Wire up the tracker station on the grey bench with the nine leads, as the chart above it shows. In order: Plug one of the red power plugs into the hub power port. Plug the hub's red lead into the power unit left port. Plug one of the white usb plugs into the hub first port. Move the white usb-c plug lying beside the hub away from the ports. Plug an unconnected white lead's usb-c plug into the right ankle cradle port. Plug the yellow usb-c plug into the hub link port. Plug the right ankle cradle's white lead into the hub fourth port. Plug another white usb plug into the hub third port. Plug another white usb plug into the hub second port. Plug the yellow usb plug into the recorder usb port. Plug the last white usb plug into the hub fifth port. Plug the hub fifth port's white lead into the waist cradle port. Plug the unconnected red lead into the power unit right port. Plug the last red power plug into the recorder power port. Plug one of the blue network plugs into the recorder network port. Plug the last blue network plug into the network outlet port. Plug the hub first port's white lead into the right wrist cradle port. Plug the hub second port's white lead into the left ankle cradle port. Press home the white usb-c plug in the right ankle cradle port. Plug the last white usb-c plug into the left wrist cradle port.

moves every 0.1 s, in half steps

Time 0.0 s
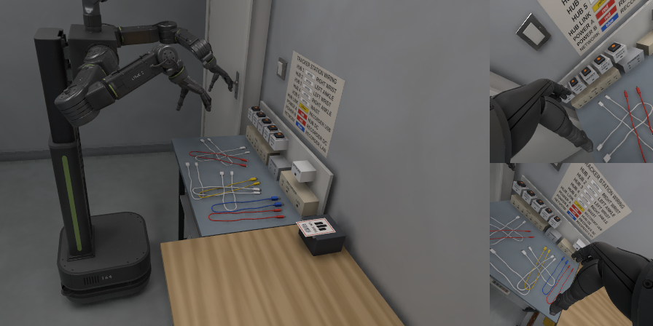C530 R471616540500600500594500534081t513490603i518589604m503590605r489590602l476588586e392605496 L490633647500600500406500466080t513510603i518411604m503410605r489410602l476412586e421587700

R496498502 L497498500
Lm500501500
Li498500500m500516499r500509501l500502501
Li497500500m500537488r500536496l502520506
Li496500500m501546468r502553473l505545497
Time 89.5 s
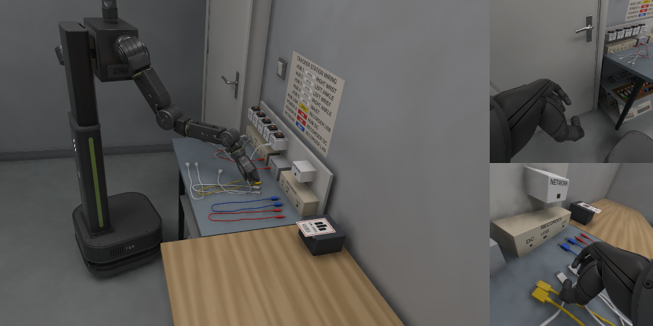C530 R534699567536591518545500411014t514521591i514558591m506536562r492534556l482533550e439658612 L368666768516585450405500470014t514480590i514442591m506463562r492466556l482467550e279637741

R523508522t500508497i501493497m500500499r500500498l500500499
R546518542500502500500t500503499i500498499m499500500r500500499l501500500
R561530556t501508497i501493497m500500498r500500498l501500499
R564540558498504499500t500498501i500500501m500500501r500500501l500500501
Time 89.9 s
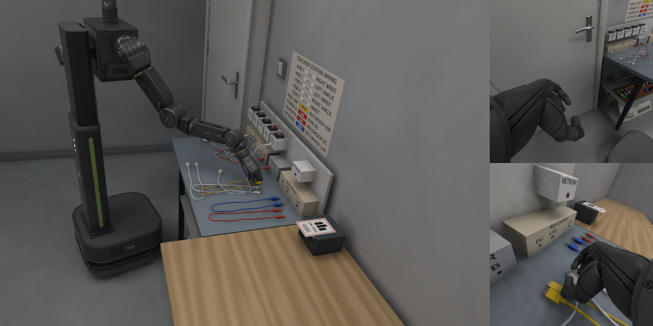C530 R538701571536591518544500410007t514526589i515554590m505536562r492534555l482533550e444655614 L368666768516585450405500470014t514480590i514442591m506463562r492466556l482467550e279637741

R554546551t500497502i499503502
R534544535
R517538520501500498500
R506528509t500499500
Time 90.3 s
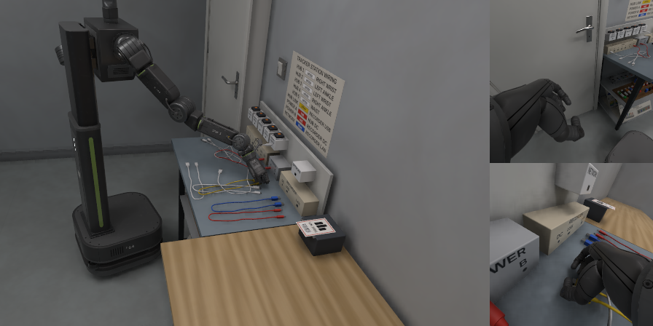C530 R547709578537591517543499410009t514524591i514556592m505536562r492534555l482533550e451648615 L368666768516585450405500470014t514480590i514442591m506463562r492466556l482467550e279637741

R500518503
R496510499
R494504498
R488500496
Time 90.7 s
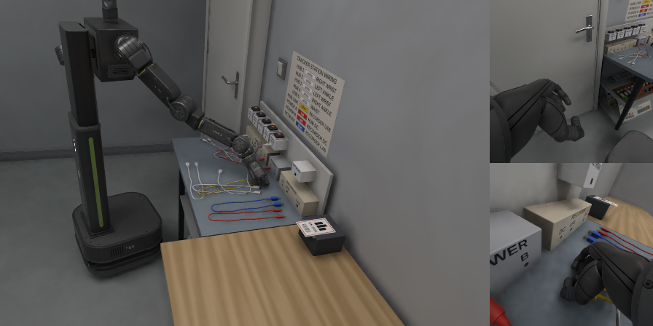C530 R547711579537591518543500410010t514524590i514556592m505536563r492534555l482533550e453646614 L368666768516585450405500470014t514480590i514442591m506463562r492466556l482467550e279637741

R483500492
R477500490
R474500488
R474500488
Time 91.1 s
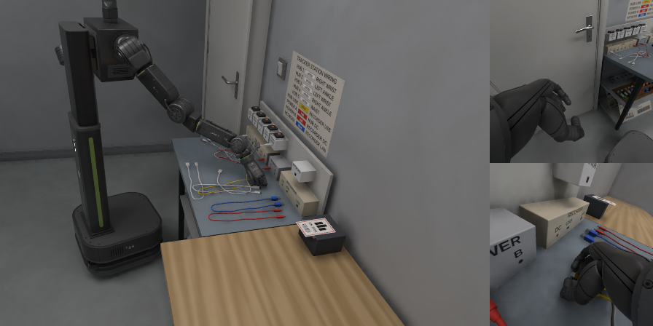C530 R544711577537591518543500410010t514524590i514556591m505536563r492534555l482533550e449650615 L368666768516585450405500470014t514480590i514442591m506463562r492466556l482467550e279637741

R474500488
R474500488
R478500489
R483500492
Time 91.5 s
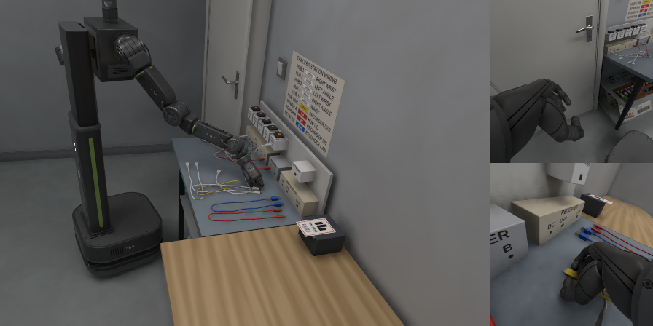C530 R540711576537591518543500410010t515524590i514556591m505536563r492534555l482533550e445654615 L368666768516585450405500470014t514480590i514442591m506463562r492466556l482467550e279637741

hold
hold
Rt499499500
hold
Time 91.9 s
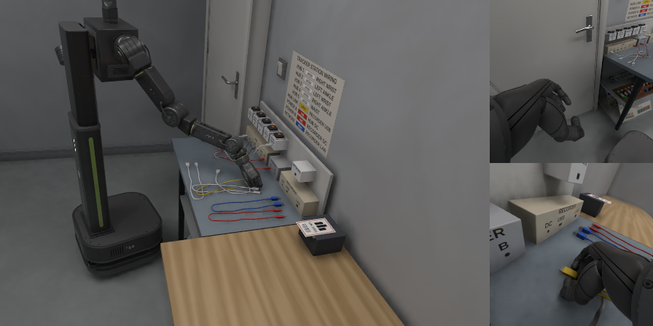C530 R539711575537591518543500410010t515523590i514556591m505536563r492534555l482533550e444654615 L368666768516585450405500470014t514480590i514442591m506463562r492466556l482467550e279637741

Ri500500501
hold
Rt500500501
hold
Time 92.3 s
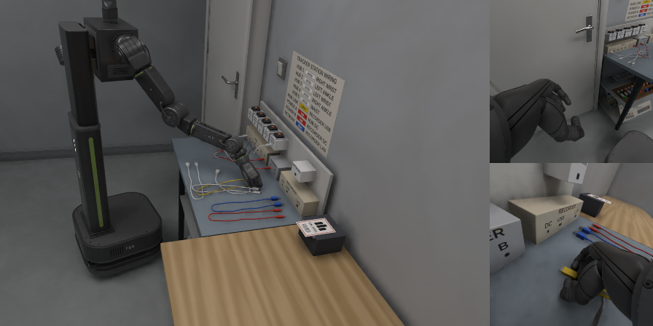C530 R539711575537591518543500410011t514523590i515555592m505536562r492534555l482533550e444654615 L368666768516585450405500470014t514480590i514442591m506463562r492466556l482467550e279637741

hold
R498500499500502500500
R496502499500506500500t500502500i500497500
Rt500505500i500495500
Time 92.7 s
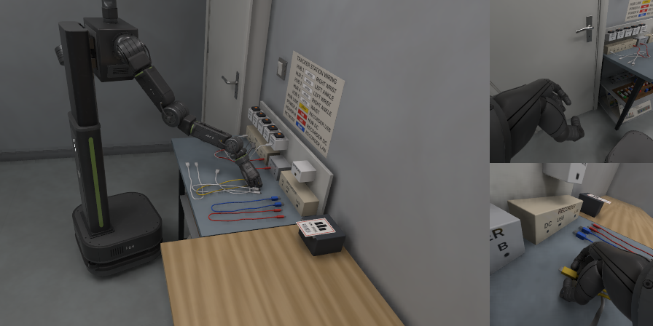C530 R539711575537591518543500410010t514523591i515555592m505536562r492534555l482533550e444655615 L368666768516585450405500470014t514480590i514442591m506463562r492466556l482467550e279637741

Ri501495500
Ri501495500
Ri501495500
Rt499498499i500499499
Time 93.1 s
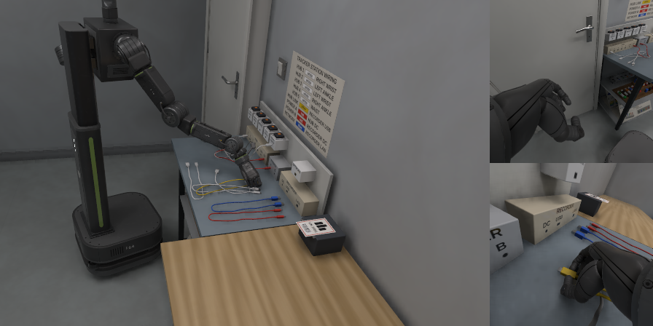C530 R539711575538591517541500409003t515527591i516549592m505536562r492534556l482533550e444655615 L368666768516585450405500470014t514480590i514442591m506463562r492466556l482467550e279637741

Rt500502498i501496497m500500499r500500499l501500499
Rt500507496i501492495m500500497r500500497l501500498
Rt501510495i502490494
Rt501509496i502491495m500500497l500500498
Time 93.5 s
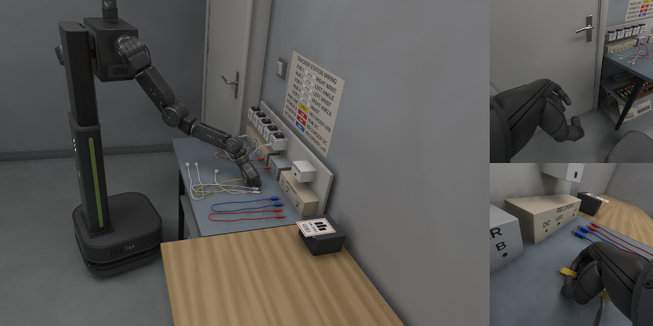C530 R539712575537591517541500409003t515527589i516548591m505536560r492534553l482533549e444655615 L368666768516585450405500470014t514480590i514442591m506463562r492466556l482467550e279637741

Rt500505498i500494497m500500497r500500498l500500498
Rt500504499i498495498r500500498
Rm500500497r500500498l501500498
Rr500500498
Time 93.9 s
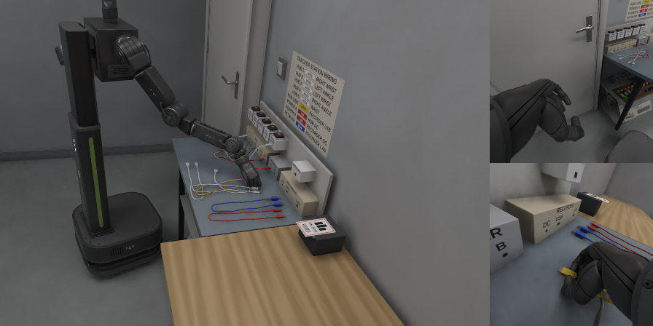C530 R539712575538591517541500409003t515527590i515548591m505537557r492534551l482533546e444655615 L368666768516585450405500470014t514480590i514442591m506463562r492466556l482467550e279637741

Rm500500497r500500498l500500498
R498498499t500506498i501494497r500500498
R498494499t501509496i502491495m500501498r500501498l500501498
R498486499t501510496i502490495
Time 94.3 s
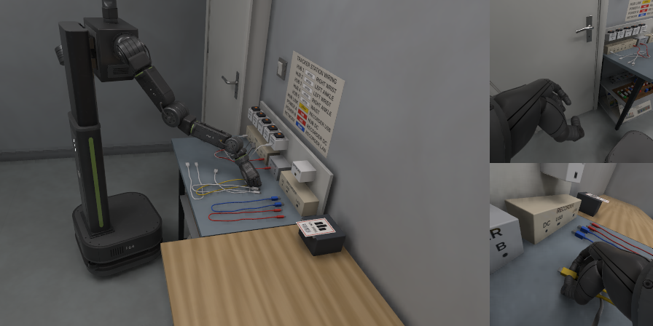C530 R539711575538591517541500409003t515527590i516548591m505537554r492534549l482533544e444655615 L368666768516585450405500470014t514480590i514442591m506463562r492466556l482467550e279637741

R493464500t501511495i502489494
R481444498r500501499l500501499
R456428495
R429424494500502500500t501512494i502488493
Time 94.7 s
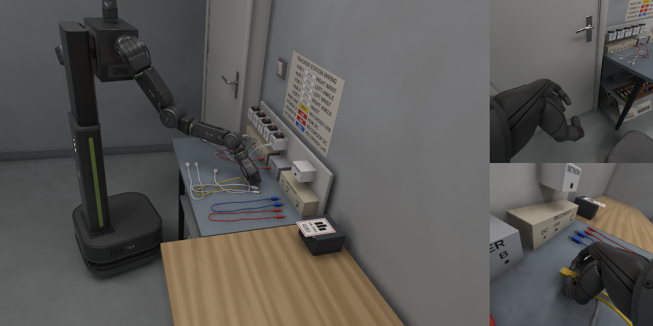C530 R537705575538591517541500409003t515527590i516548592m505538553r492535547l482535543e441658617 L368666768516585450405500470014t514480590i514442591m506463562r492466556l482467550e279637741

R404432501t501514493i502486491r499501499
R392442511501502498500t502517491i503484489
R389456534501504498500t502519490i504483488
R396466559501504498500t503521488i504481486
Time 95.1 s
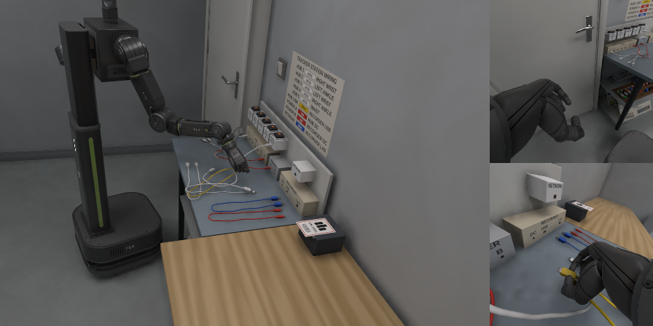C530 R522695576539591516539500408003t515527590i516548592m505538553r491536547l482535543e427666621 L368666768516585450405500470014t514480590i514442591m506463562r492466556l482467550e279637741

R409478584t503522486i505479484
R422488601500504500500i505479483
R436494612501506498500t503522485e426520569
R448498619e423516542
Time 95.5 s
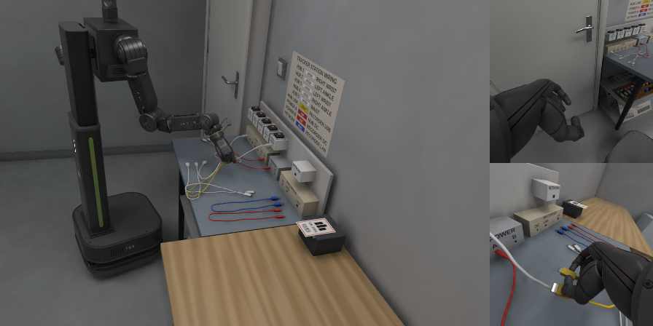C530 R509692590540591515537499407003t515527591i515548592m505538553r491536547l482535543e415671632 L368666768516585450405500470014t514480590i514442591m506463562r492466556l482467550e279637741

R460504623503506500500e430512513
R472508627503504500500t503524485i505478483e443510492
R495516626503504500500e470506480
R518524623501504498500e498502489
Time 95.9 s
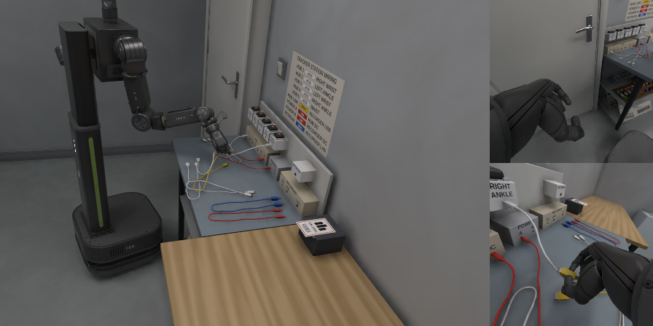C530 R504693609541590514535500406002t515528591i515548593m505538553r491536547l482535543e405673633 L367666768516585450405500470014t514480590i514442591m506463562r492466556l482467550e279637741

R543532612501504498500t503524484i505477482e531494508
R564536601501504498500e556488529
R582538587501504498500e576482539
R596540572501504498500e591476538
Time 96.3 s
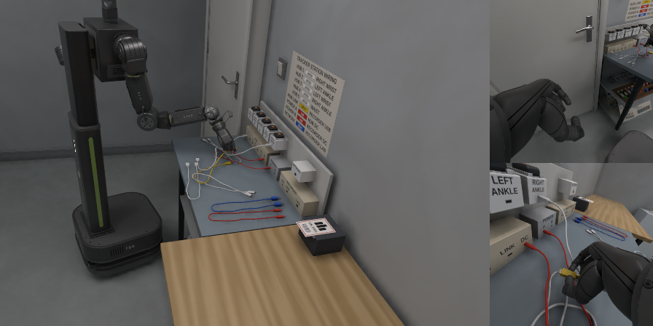C530 R513698625542590514532500405002t514528591i515548593m505538553r491536547l482535543e412671636 L367666768516585450405500470014t514480590i514442591m506463562r492466556l482467550e279637741

R605542546e601468526
R610542520501502498500
R602534504501502498500
R590526497i506477480e592458491
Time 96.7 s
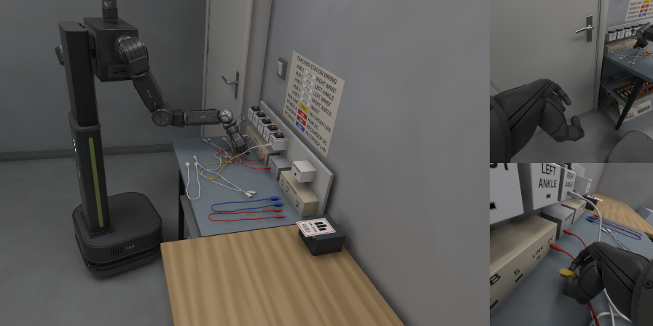C530 R529705631542590513530499405002t513528591i515548594m505538553r491536547l482535543e428666639 L368666768516585450405500470014t514480590i514442591m506463562r492466556l482467550e279637741

R564516498e568466486
R538508499e545476484
R518502499e524486488
hold
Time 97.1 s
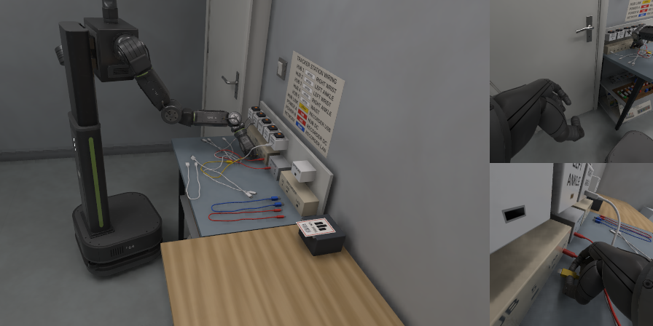C530 R537707631542590513530499405002t513528591i515548593m505538553r491536547l482535543e436661637 L368666768516585450405500470014t514480590i514442591m506463562r492466556l482467550e278637741

Rt504520488i505480485m500501499
Rt504515492i504484489m500501498r500501499l500501499
Rt503512494i503486491
Rm500499500
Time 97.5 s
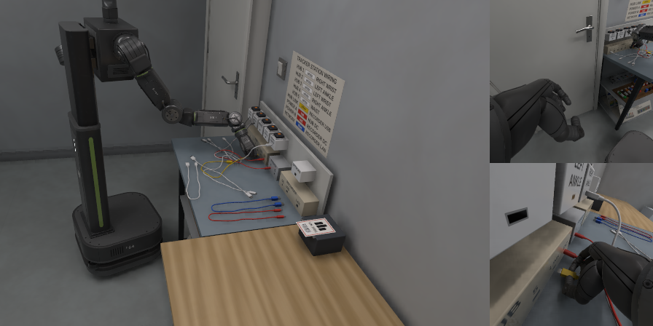C530 R538707631543590513530500405003t514528591i515548593m505538551r491537546l481536542e437661637 L368666768516585450405500470014t514480590i514442591m506463562r492466556l482467550e279637741

Rl500499501
hold
R500500497
hold
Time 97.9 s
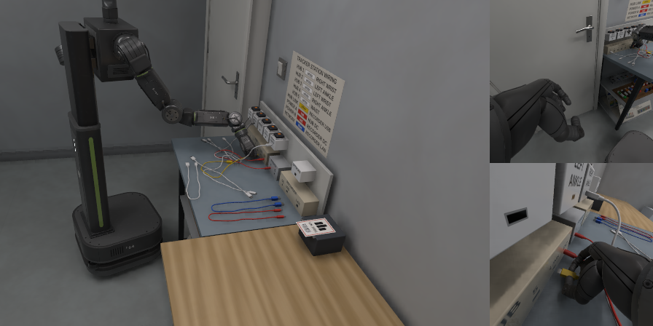C530 R538707631543590513530500405003t514527591i515548593m505537552r491537546l481535543e437661637 L368666768516585450405500470014t514480590i514442591m506463562r492466556l482467550e279637741

hold
hold
hold
R498500499503510490500e496504495
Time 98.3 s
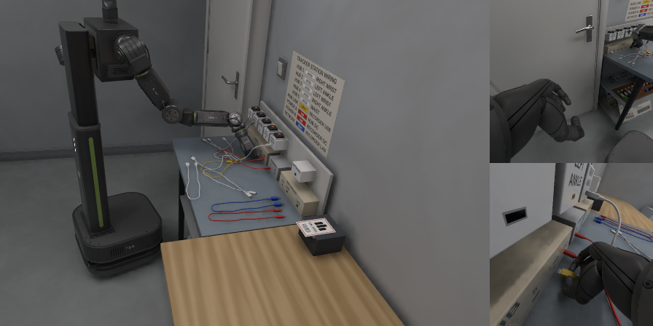C530 R538707631543590513530500405003t514527591i515548593m505537552r491537546l481535543e437661637 L368666768516585450405500470014t514480590i514442591m506463562r492466556l482467550e279637741

R501502498506518482500e497504490
R504502501506518482500
R507500500e508496486
R509500502502506494500e512494487
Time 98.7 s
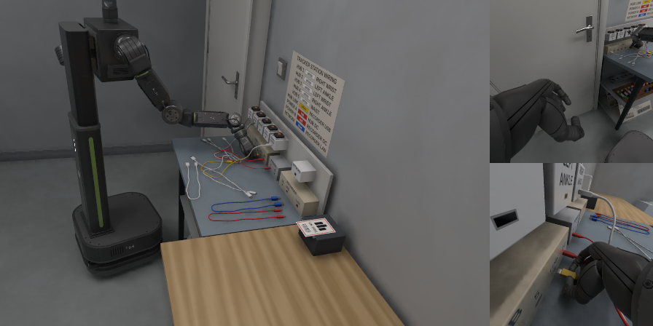C530 R539708631550586512522500403002t514527591i515548593m505537552r491537546l481535543e437661636 L368666768516585450405500470014t514480590i514442591m506463562r492466556l482467550e279637741

R507498500e514492485
R507498500
R507498500
hold
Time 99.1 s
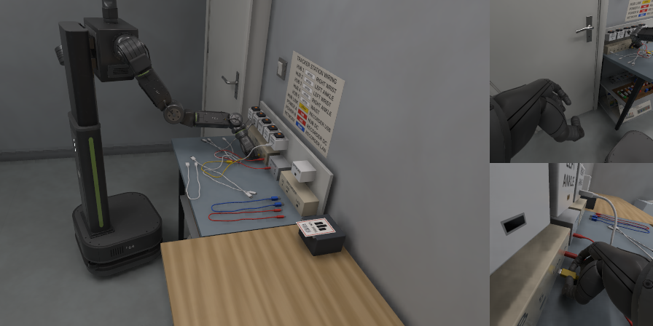C530 R540707631551585511521500402002t514527591i515548593m505537552r491537546l481535543e439660634 L368666768516585450405500470014t514480590i514442591m506463562r492466556l482467550e279637741

Rt503514493r500499501
Rt504516491i504484489
Rt504518490i504482487
Rt505520488i505481485
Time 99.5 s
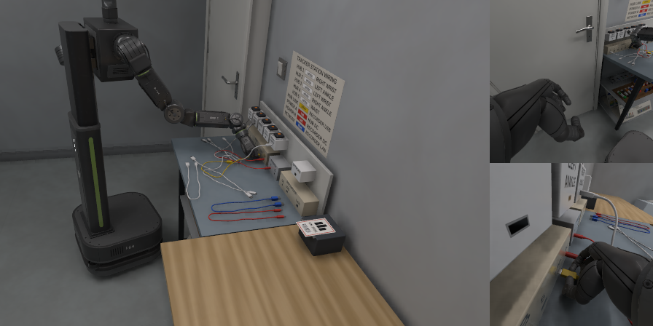C530 R540707632552585511521500402002t513528591i515548593m505537552r491536547l481535543e439660634 L368666768516585450405500470014t514480590i514442591m506463562r492466556l482467550e279637741

Rt505522486i505479483
Rt505525483i506477480
R503500500501502498500i506476479
R503498502502504494500
R506498505503508492500
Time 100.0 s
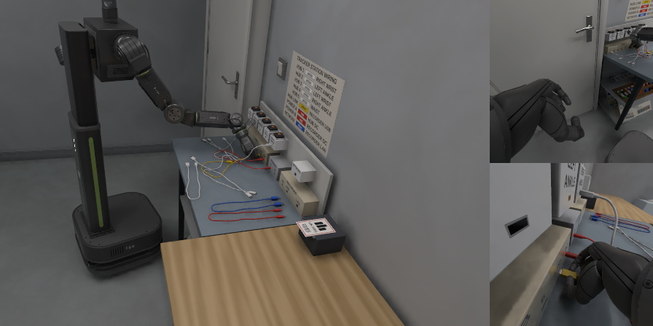C530 R540707632552585511521500402002t513528591i515548593m505537552r491536547l481535543e439660634 L367666768516585450405500470014t514480590i514442591m506463562r492466556l482467550e279637741

R508498506503508490500
hold
R508498503501504496500
hold
